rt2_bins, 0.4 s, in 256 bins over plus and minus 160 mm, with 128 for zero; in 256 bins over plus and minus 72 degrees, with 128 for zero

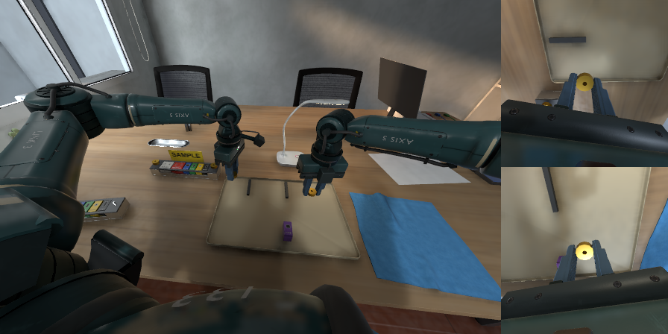R 485 3 855, 1 1 -100, 43 -90 -1, 26. L 456 253 856, 0 0 -100, -100 -7 0, 25. Base. Head 24 40. Camera 108 34 1227, 70 31 -64, 41 -91 0

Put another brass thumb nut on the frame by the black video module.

0 128 128 128 128 128 128 255 128 128 128 128 128 128 254 117 162 133 128 128
